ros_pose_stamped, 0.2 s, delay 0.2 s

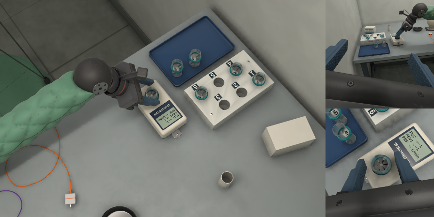R 755 -225 77, 60 20 -77, 32 -95 0, 52. L 548 267 265, 59 -80 -7, -78 -54 -31, 110. Camera 829 -683 1076, -4 38 -92, 100 6 -1
right_pose: {position: {x: 0.7551, y: -0.2246, z: 0.0765}, orientation: {x: -0.930, y: -0.151, z: -0.331, w: 0.055}}
right_gripper: {position: 0.0519}
left_pose: {position: {x: 0.5481, y: 0.2674, z: 0.2651}, orientation: {x: 0.592, y: -0.431, z: 0.649, w: 0.207}}
left_gripper: {position: 0.1100}

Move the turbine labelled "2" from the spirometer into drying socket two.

right_pose: {position: {x: 0.7551, y: -0.2240, z: 0.0760}, orientation: {x: -0.931, y: -0.152, z: -0.327, w: 0.053}}
right_gripper: {position: 0.0259}
left_pose: {position: {x: 0.5480, y: 0.2672, z: 0.2652}, orientation: {x: 0.592, y: -0.431, z: 0.649, w: 0.207}}
